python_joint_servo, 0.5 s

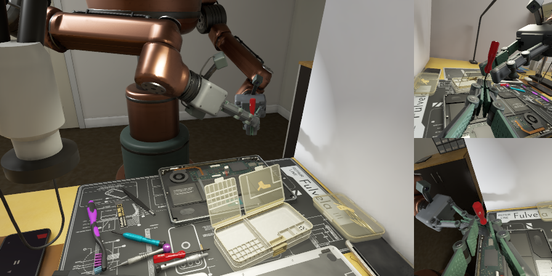R joints -15 31 -4 107 79 -50 -61, 445 -271 168, 54 67 -51, 77 -64 -1, 24. L joints 20 -6 -31 48 117 -44 55, 456 -248 131, 26 -97 -5, -97 -25 -7, 1. Torso joints 633. Camera 570 -888 422, -31 84 -45, 93 36 3
right.servo_j([-0.254, 0.539, -0.075, 1.872, 1.370, -0.878, -1.072])
right.gripper.move(0.024)
left.servo_j([0.348, -0.101, -0.545, 0.840, 2.050, -0.769, 0.961])
left.gripper.move(0.001)
torso.move(0.633)

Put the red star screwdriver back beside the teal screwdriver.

right.servo_j([-0.263, 0.504, -0.013, 1.773, 1.610, -0.871, -1.328])
right.gripper.move(0.010)
left.servo_j([0.347, -0.102, -0.544, 0.839, 2.050, -0.770, 0.960])
left.gripper.move(0.000)
